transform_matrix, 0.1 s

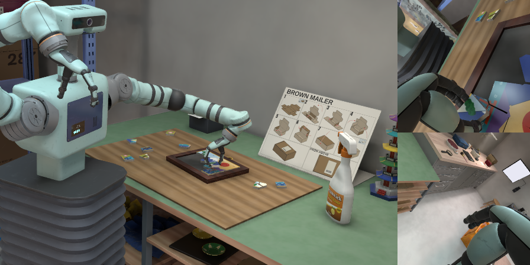R 364 -392 535, 0 0 -100, 100 0 0, 81, tips 13 -10 103, 18 89 104, 3 90 105. L 341 493 67, 1 1 -100, 77 64 1, 31, tips 13 -18 104, 18 -62 105, 4 -61 105. Base. Camera 1137 -1366 874, -40 86 -32, 90 44 5
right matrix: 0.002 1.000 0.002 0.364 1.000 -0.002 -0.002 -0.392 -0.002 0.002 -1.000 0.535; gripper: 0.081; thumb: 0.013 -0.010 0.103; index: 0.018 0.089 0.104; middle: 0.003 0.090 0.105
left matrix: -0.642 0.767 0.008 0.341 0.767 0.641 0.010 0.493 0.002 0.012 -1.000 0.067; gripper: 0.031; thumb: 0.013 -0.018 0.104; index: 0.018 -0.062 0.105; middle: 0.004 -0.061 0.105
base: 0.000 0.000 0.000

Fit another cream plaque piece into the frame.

right matrix: 0.002 1.000 0.003 0.364 1.000 -0.002 -0.002 -0.392 -0.002 0.003 -1.000 0.535
left matrix: -0.505 0.863 0.024 0.326 0.863 0.505 0.018 0.508 0.003 0.030 -1.000 0.068; gripper: 0.016; thumb: 0.014 -0.028 0.103; index: 0.018 -0.056 0.104; middle: 0.004 -0.057 0.104
